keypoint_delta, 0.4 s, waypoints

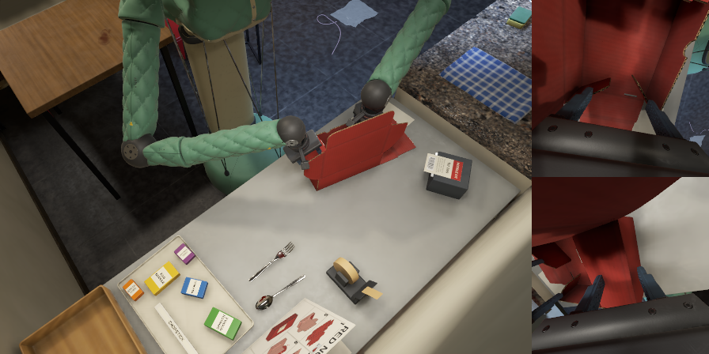R 96 1070 701, 34 93 14, -86 37 -37, 58. L 283 1067 788, -1 100 2, -39 -2 92, 93. Base. Camera 1151, -5 86 51, 100 5 0

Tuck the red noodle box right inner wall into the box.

R546518519428544470410487462 L502513500497499508501503500 B500500500
